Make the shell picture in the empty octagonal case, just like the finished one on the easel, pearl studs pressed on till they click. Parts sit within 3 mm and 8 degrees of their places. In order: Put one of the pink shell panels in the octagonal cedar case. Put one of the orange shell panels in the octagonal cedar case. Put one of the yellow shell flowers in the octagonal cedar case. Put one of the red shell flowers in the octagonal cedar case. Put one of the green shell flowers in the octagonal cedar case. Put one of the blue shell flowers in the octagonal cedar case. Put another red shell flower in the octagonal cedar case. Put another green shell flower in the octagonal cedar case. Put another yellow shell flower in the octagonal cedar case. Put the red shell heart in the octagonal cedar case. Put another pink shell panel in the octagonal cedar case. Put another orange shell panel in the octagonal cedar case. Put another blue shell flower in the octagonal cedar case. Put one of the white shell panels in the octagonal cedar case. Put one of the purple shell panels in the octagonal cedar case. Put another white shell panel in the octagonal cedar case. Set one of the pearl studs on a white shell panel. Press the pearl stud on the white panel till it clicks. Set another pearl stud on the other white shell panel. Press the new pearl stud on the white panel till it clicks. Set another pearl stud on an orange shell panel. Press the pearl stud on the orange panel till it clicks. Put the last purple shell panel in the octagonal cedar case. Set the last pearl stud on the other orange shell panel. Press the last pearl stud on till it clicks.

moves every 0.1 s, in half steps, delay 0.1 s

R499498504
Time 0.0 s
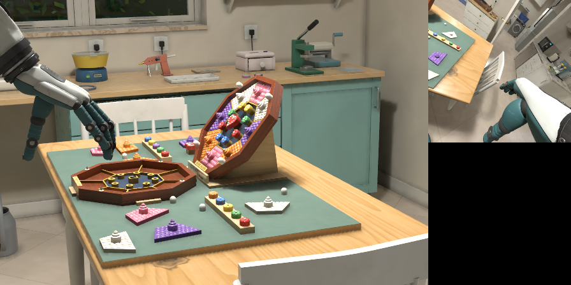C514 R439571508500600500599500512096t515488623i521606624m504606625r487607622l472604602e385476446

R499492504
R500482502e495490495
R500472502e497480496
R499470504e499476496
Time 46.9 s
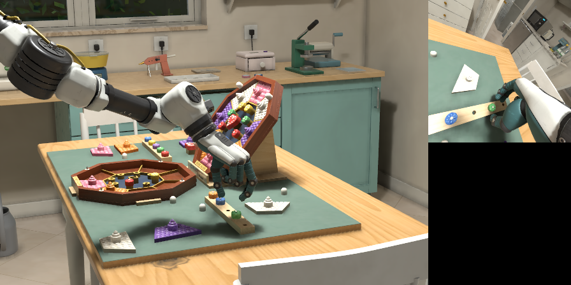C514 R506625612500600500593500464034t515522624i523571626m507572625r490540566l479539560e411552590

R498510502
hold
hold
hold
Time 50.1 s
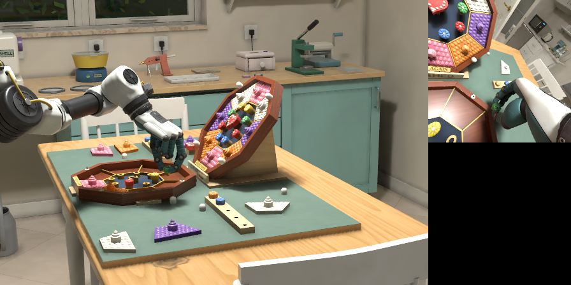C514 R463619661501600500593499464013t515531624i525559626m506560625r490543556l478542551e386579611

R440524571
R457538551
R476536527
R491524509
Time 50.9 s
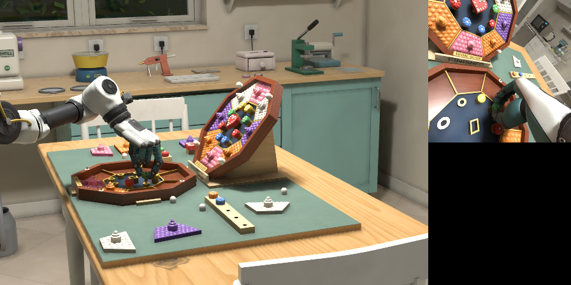C514 R452627675500600500593500464013t515531624i525559626m506560625r490543556l478542551e375584624

hold
R498498502
hold
R498502502
R500506502
R498510502
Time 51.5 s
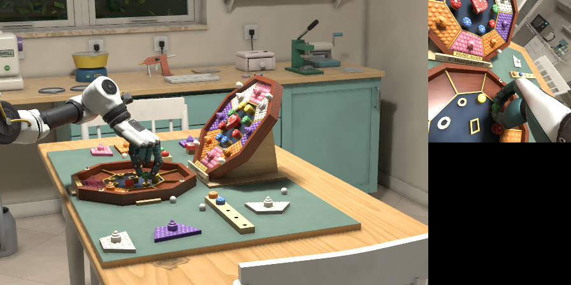C514 R452627675500600500593500464013t515531624i525559626m506560625r490543556l478542551e374584624

R498510502
R498510500t503513496i497490496
R498506500
hold
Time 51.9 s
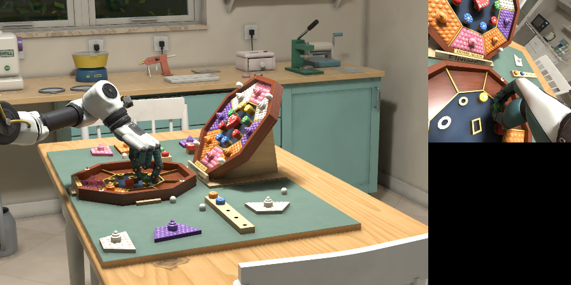C514 R452630675500600500593500464013t515531624i524559626m506560625r490543556l478542551e374584624

hold
R498498502
hold
Rt502510498i499493498m500497499
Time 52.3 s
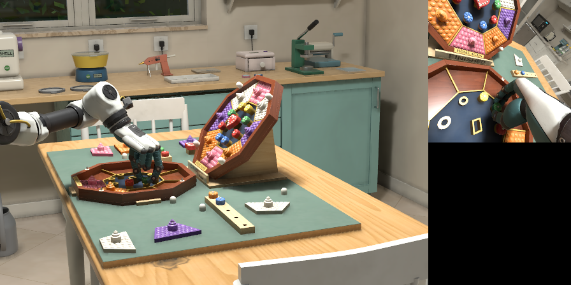C514 R452630675500600500593500464013t515531624i524559626m506560625r490543556l478542551e374584624

Rt501503499i500498499m500499499
R498496502t500499500i500501500m500501500
Rt500497500i500503500m500503500
R498492500t500495500i499505500m500505500
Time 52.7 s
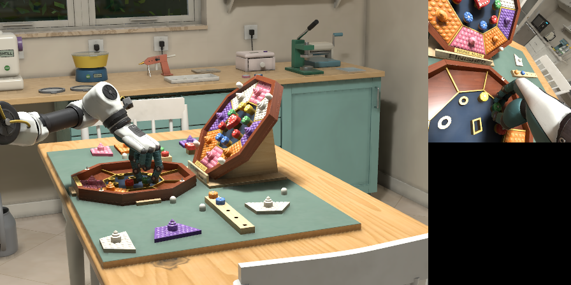C514 R452630675500600500593500464016t515529624i524561626m506561625r490543556l478542551e374584624

R498472500t500490500i500513499m500511500r500498504l500498504
R502452498t500494500i500511499r500499504l500499503
R518444486t500497500i500507500m500506501r500498507l501498506
R534450470i500501500r500500504
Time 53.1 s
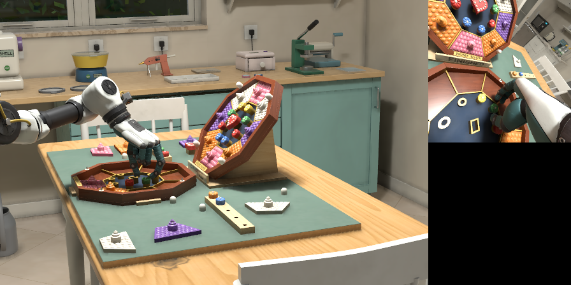C514 R453624675500600500593500464035t515522624i524572625m506571625r490542559l478541554e376583623

R555466451r500500504l500500503
R569482439r500500502l500500502
R577492434r500500502l500500502
R577494434
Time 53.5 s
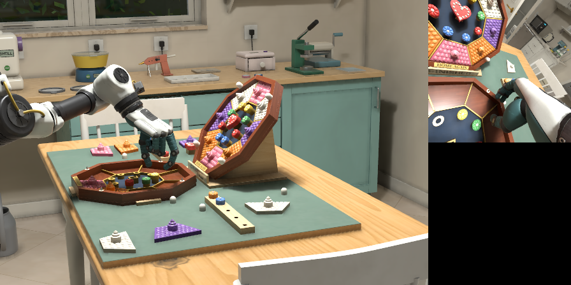C514 R463619666500600500593500464035t515522624i524572625m506572626r490541564l478540557e386579614

R575496433r500499501
R576496431r500499501
R575496433l501499501
R577498434r500500501
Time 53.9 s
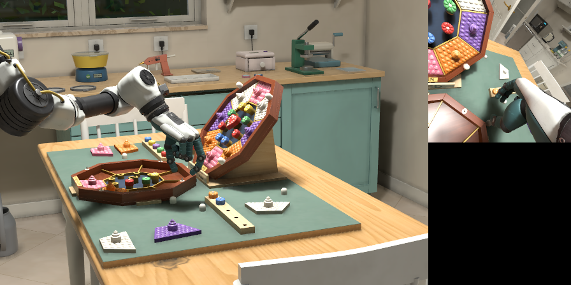C514 R481619650500600500593500464035t515522624i524572625m506572626r490540565l478540559e401566600

R575510435
R566526440
R546536460
R523538479
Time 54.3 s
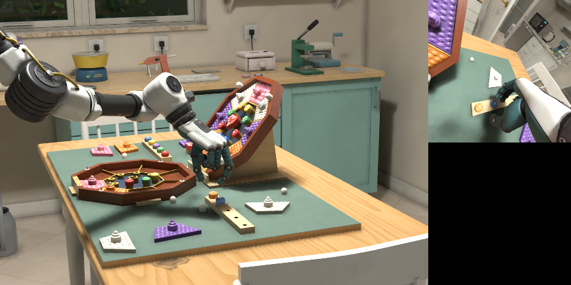C514 R496623637500600500593500464035t515522624i524572625m506572626r490540566l479539560e407562599

R507526495
hold
R498498502
hold
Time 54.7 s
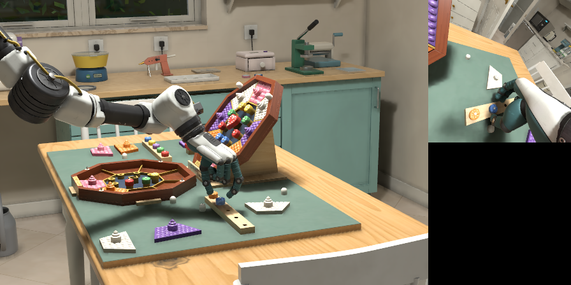C514 R498627635500600500593500464035t515522624i524572625m506572626r490540566l479539560e406563602

hold
R498508500t500505500i500496500m500494500
R498518500
R498520502i500496500
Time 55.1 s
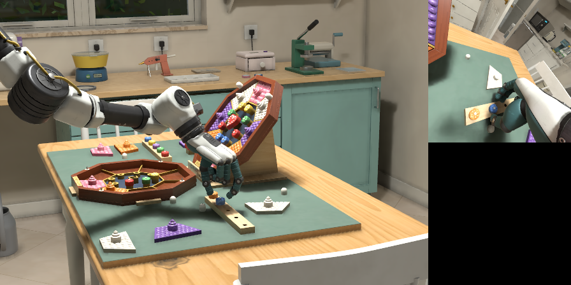C514 R498628635500600500593500464033t515523624i524571625m506571626r490540566l479539560e406564602

R498512502t500504500i500496500m500494499
R498504502t500504500i500496500m500494500
Ri500496500
Rt500504500i500496500m500495500
